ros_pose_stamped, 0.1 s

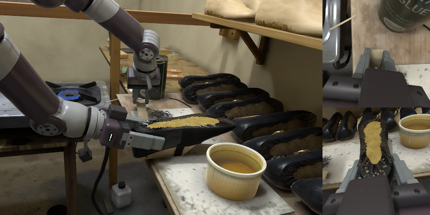R 586 63 579, 96 0 -28, 0 -100 0, 68. L 633 352 556, 9 50 -86, 98 -18 0, 29. Camera 405 -473 878, 32 87 -38, 95 -31 8
right_pose: {position: {x: 0.5863, y: 0.0627, z: 0.5791}, orientation: {x: -0.799, y: 0.001, z: -0.602, w: 0.001}}
right_gripper: {position: 0.0681}
left_pose: {position: {x: 0.6334, y: 0.3522, z: 0.5559}, orientation: {x: -0.741, y: -0.618, z: -0.201, w: 0.166}}
left_gripper: {position: 0.0286}

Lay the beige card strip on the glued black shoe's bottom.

right_pose: {position: {x: 0.5863, y: 0.0626, z: 0.5790}, orientation: {x: -0.798, y: 0.001, z: -0.603, w: 0.001}}
right_gripper: {position: 0.0643}
left_pose: {position: {x: 0.6315, y: 0.3486, z: 0.5755}, orientation: {x: -0.747, y: -0.612, z: -0.202, w: 0.165}}
left_gripper: {position: 0.0238}
